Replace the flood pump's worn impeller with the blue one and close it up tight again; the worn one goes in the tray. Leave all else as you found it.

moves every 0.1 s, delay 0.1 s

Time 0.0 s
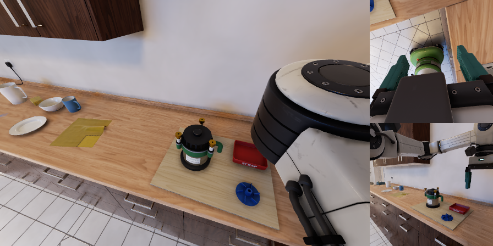C541 R612576248500600500593500463094e534525272 E521541

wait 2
R500501500e500498500
Re500496501
Re500494501
Re500493501
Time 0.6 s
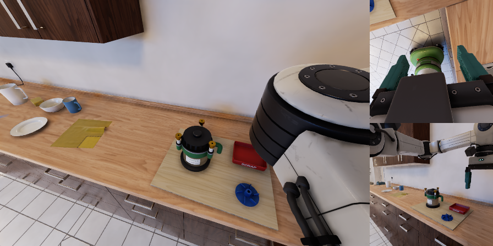C541 R612579248500600500593500463094e534527272 E521541

R500500499e499494501
Re501493500
R500499500
hold
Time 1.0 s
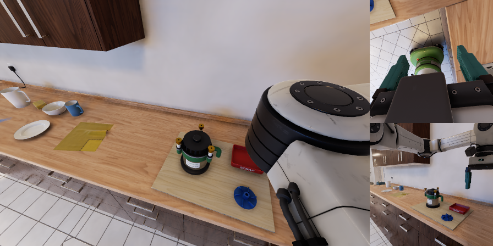C541 R612585248500600500593500463094e534530272 E521540

hold
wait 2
E488506
E461520
E428537
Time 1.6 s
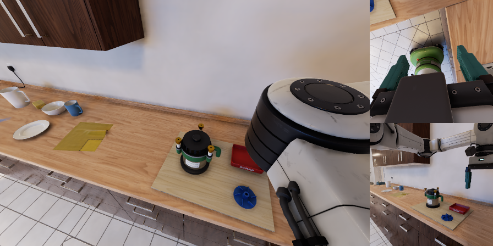C541 R612584249500600500593500464094e533529273 E521541

E402551
E392556
R500500499 E402550
E431535
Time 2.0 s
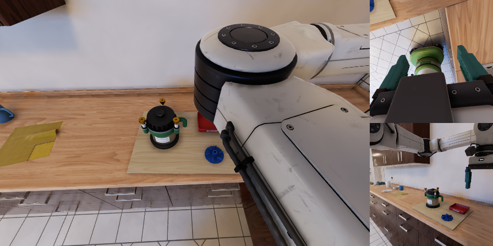C552 R595579289500600500600500500094e513524283 E500552

hold
hold
hold
hold
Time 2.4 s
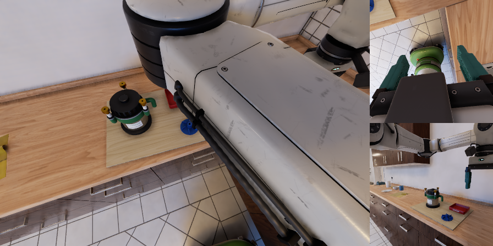C559 R578577311500600500597500524094e499521285 E486559

hold
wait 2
B501504500
B505513500
B511526500
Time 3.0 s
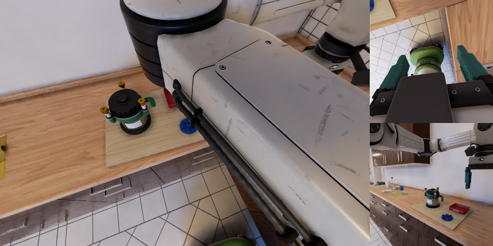C559 R577577311500600500597500524094e499522285 E486559

B515537500
B518546500
B520552500
B522555499
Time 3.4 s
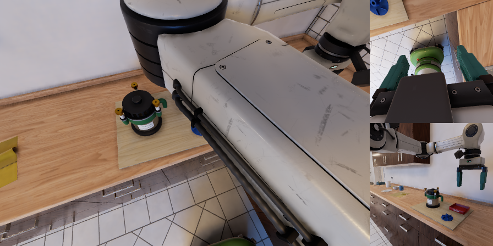C559 R577577311500600500597500524094e499521286 E486559

B522554500
B520550500
B517543500
B513534500
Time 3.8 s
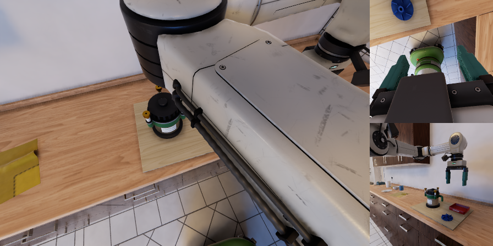C559 R578576311500600500597500524094e499521285 E486559

B508522500
B504510500
hold
hold
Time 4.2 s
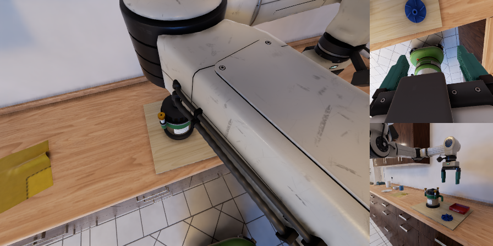C559 R578576311500600500597500524094e499521285 E486559

hold
hold
hold
hold
Re501508501
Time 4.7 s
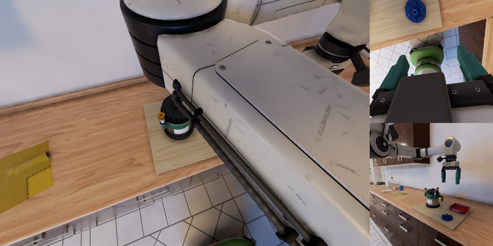C559 R578577311500600500597500524094e499521285 E486559

Re502517502
Re502520502
R497501499500500500460
R486503499501500500460
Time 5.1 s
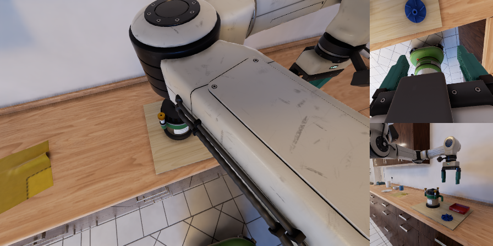C559 R578576311500600500597500524094e499527286 E486559

R471505499502500501460
R455508498504500501500e465503468
R445510497504500501460e460504459
R440512496504500501465e459509452
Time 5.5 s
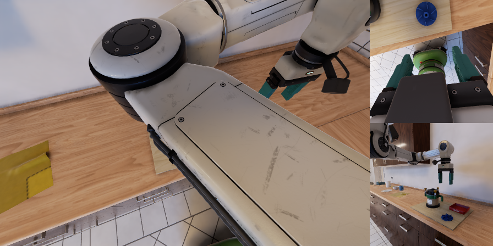C559 R563580311499600504597500524072e490529278 E486559

R440512497505500501500e466523451
R440511497505500502500e468523448
R440512497505499502500e473514448
R439511497504499502500
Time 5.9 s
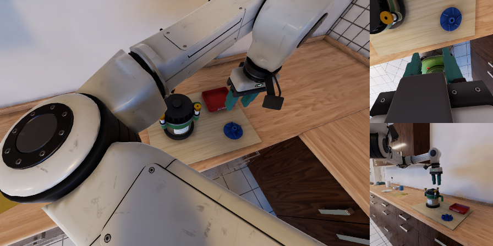C559 R537584310498599511597500524042e475536257 E486559

R439511497504500501500
R440511497505500501500
R444511497505500502500e490505455
R456508498e494502468
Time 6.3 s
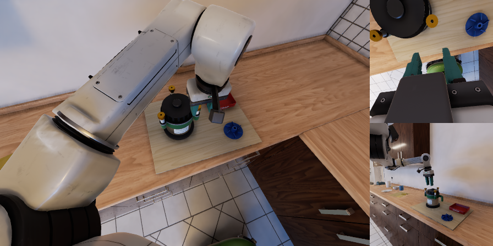C559 R512589309496598518597499525042e466541234 E486559

R470506499502500501500e497502479
R486503499
hold
R500499500
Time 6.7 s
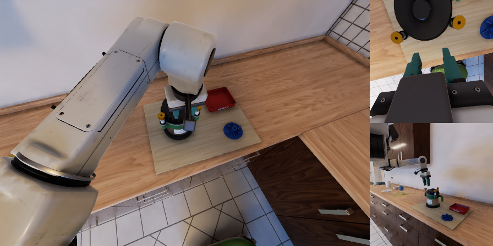C559 R501592308495598520597500524042e464542224 E486559

hold
hold
R499501501500509500500
R496502502499521500500
R493503502497534500500e498491497
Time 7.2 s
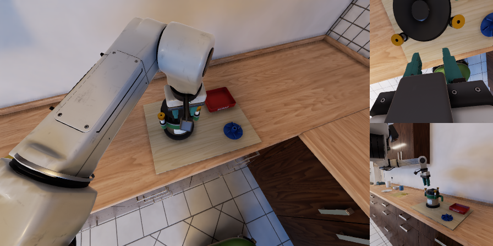C559 R501592308496598520598500520042e464542224 E486559

R492504502497544500500e498489498
R491505502497550501500e500495503
R490505502497553502500e502506507
R489505502497554502500e502505510
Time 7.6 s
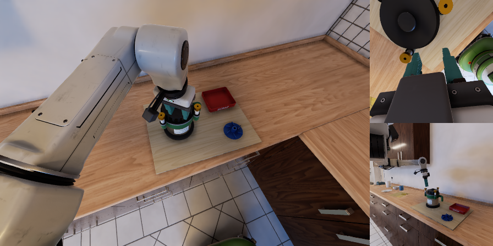C559 R497594309507599514588500452042e464539223 E486559

R488505502498555503500e502499513
R487505502498556504500e501494512
R487505503499557504500e502499512
R486505503500558504500
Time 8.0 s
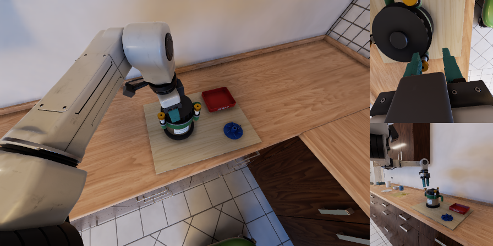C559 R491596310510599503526500403042e465540228 E486559

R486505503501559504500
R485505504501559504500
R484505505502559504500
R486504505503556503500
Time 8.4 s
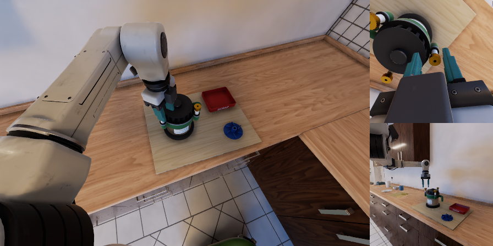C559 R485599312504600497444500417042e465539232 E486559

R488503503503546503500e500504498
R491502502502534502500
R496501502501518501500
R499499501501506500500
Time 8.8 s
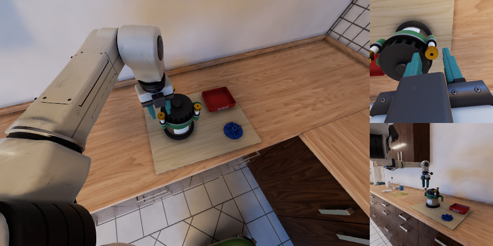C559 R480600314500600500407500464042e466540233 E486559

hold
hold
R501501500
R501505500
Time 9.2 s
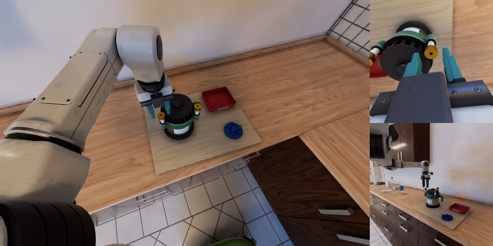C559 R480600314500600500406500466042e465540232 E486559

R500509499
R500512499
R500512500
R501507500
